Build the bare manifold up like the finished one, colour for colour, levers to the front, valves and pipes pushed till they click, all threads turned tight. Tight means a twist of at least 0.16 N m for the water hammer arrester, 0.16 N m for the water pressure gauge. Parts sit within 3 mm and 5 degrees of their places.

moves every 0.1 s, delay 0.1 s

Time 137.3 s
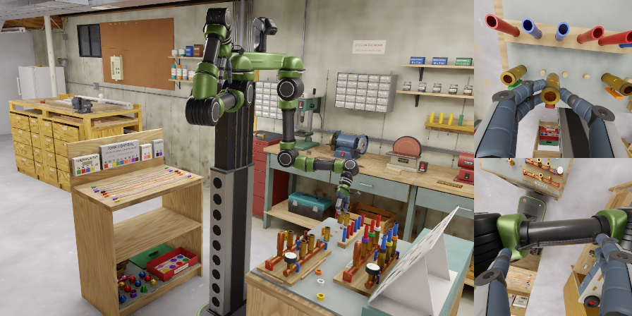C515 R486518616500600500471500404126t500425646i512574647m488574647e470541568 L637683683501600501436501423016t500516643i512482646m488483646e573628740

L453482454t500473486i500525489m500524489
L453484454500500499500t500470483i500528487m500527487
L453484454500500499500
L453484453
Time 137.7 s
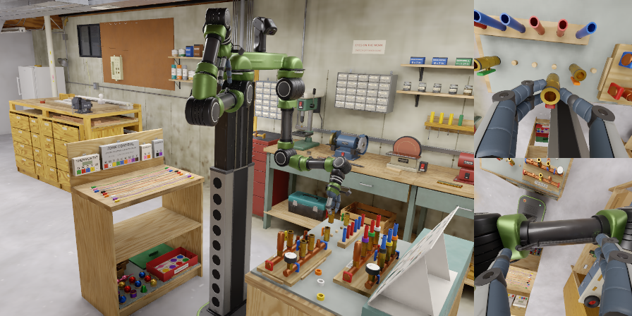C515 R486518616500600500471500404126t500425646i512574647m488574647e470541568 L620676668502600502436503423016t500516643i512482646m488483646e570628742

L452484453500500500500
L453484452500500500500
L453484452500500500500
L453484452500500500500
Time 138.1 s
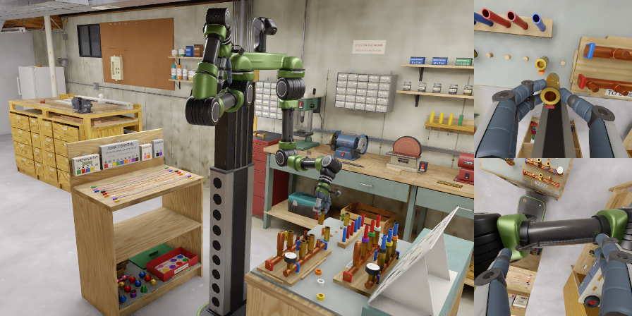C515 R486518616500600500471500404126t500425646i512574647m488574647e470541568 L603671651503600503436505424015t500516643i512482646m488484646e572628739

L452484453500500500500
L452484453500500500500
L453487453
L455492455501500499500
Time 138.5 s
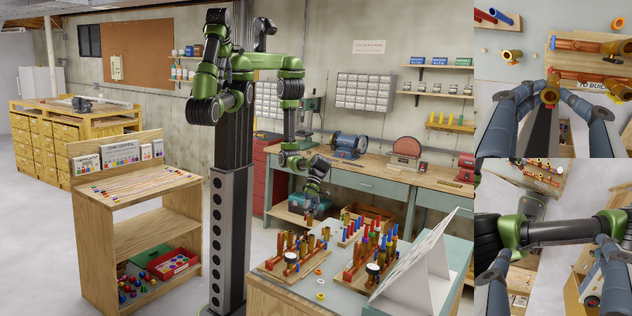C515 R486518616500600500471500404126t500425646i512574647m488574647e470541568 L585666635504600504436506424015t500516643i512482646m488484646e574627730

L464506466
L476519478
L489520491
L497513498
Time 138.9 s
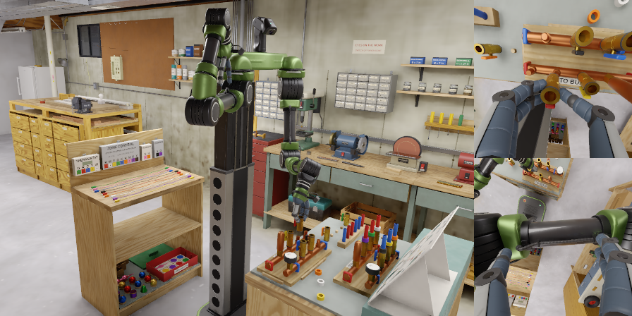C515 R486518616501600500471501404126t500425646i512574647m488574647e470541568 L573669624505600506436508424015t500516643i512482646m488484646e573625719

L500504501t500471484i500528486
hold
hold
hold
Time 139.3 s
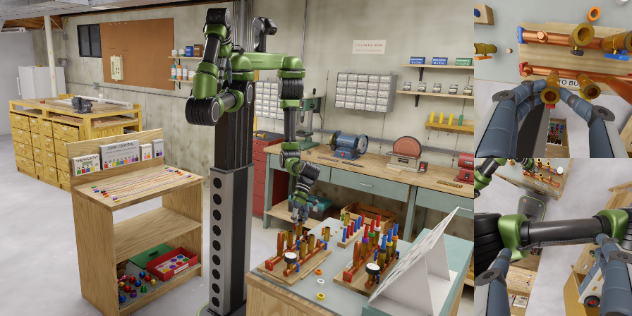C515 R486518616500600500471500404126t500425646i512574647m488574647e470541568 L573671623504600505436507424015t500516643i512482646m488484646e573625719

L499501502499503500500
L498503503498506500500
L499504503
L500504503
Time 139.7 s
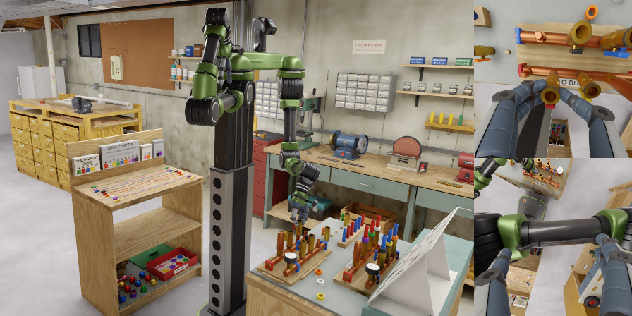C515 R486518616501600500471501404126t500425646i512574647m488574647e470541568 L572672623505600504433506426015t500516643i512482646m488484646e573625720

L500507502
L500509502
L499508502
hold
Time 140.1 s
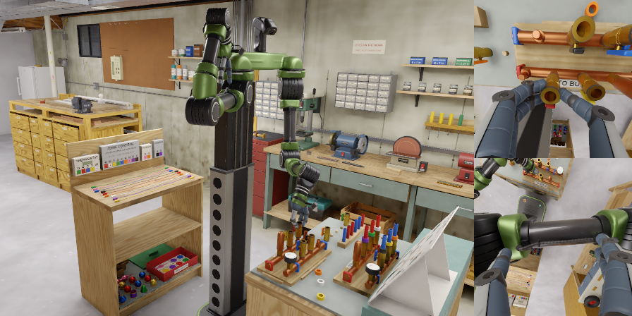C515 R486518616500600500471500404126t500425646i512574647m488574647e470541568 L573675624505600504432506427015t500516643i512482646m488484646e573625720

hold
hold
L500507502
L500515502
L500522504
